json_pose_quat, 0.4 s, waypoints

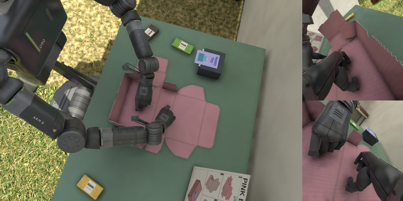R 541 -68 14, 2 8 -100, 24 97 8, 29, tips 16 16 107, 16 77 108, 6 44 74, -10 40 66, -21 39 60. L 415 -12 -1, 0 -1 -100, -9 100 -1, 30, tips 16 -16 107, 16 -78 108, 6 -44 74, -10 -40 66, -21 -39 60. Base. Camera 544 -383 1153, -7 32 -94, 96 29 3
{"right": {"position": [0.541, -0.068, 0.014], "rotation": [0.004, 0.123, 0.992, 0.041], "gripper": 0.029, "thumb": [0.016, 0.016, 0.107], "index": [0.016, 0.077, 0.108], "middle": [0.006, 0.044, 0.074], "ring": [-0.010, 0.040, 0.066], "little": [-0.021, 0.039, 0.060]}, "left": {"position": [0.415, -0.012, -0.001], "rotation": [0.002, -0.045, 0.999, -0.003], "gripper": 0.030, "thumb": [0.016, -0.016, 0.107], "index": [0.016, -0.078, 0.108], "middle": [0.006, -0.044, 0.074], "ring": [-0.010, -0.040, 0.066], "little": [-0.021, -0.039, 0.060]}, "base": [0.000, 0.000, 0.000]}

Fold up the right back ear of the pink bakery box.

{"right": {"position": [0.543, -0.104, 0.024], "index": [0.016, 0.077, 0.107], "middle": [0.006, 0.044, 0.075], "little": [-0.021, 0.039, 0.059]}, "left": {"position": [0.413, -0.009, -0.010], "rotation": [-0.001, -0.043, 0.999, 0.000], "gripper": 0.028, "thumb": [0.016, -0.017, 0.107], "index": [0.016, -0.077, 0.109], "ring": [-0.010, -0.041, 0.066]}, "base": [0.000, -0.001, 0.000]}
